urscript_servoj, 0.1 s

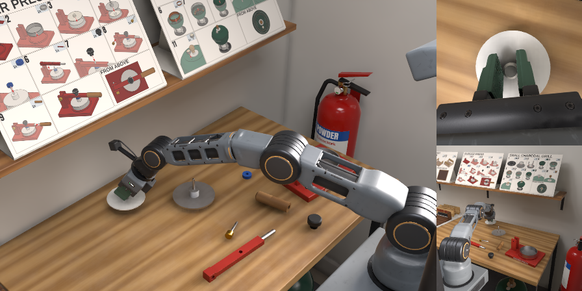R joints -19 68 42 6 33 -9, 760 257 56, 54 25 -80, 41 -91 -1, 21. Torso joints 501. Base. Camera -263 987 1068, 55 -60 -57, -74 -68 0
servoj([-0.3367, 1.1912, 0.7288, 0.1046, 0.5825, -0.1524])
rq_move(199)
set_torso([0.501])
set_base([0.000, 0.000, 0.0000])

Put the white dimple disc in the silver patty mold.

servoj([-0.2966, 0.9988, 0.9911, 0.1744, 0.5212, -0.2572])
rq_move(255)
set_base([0.000, 0.000, -0.0001])
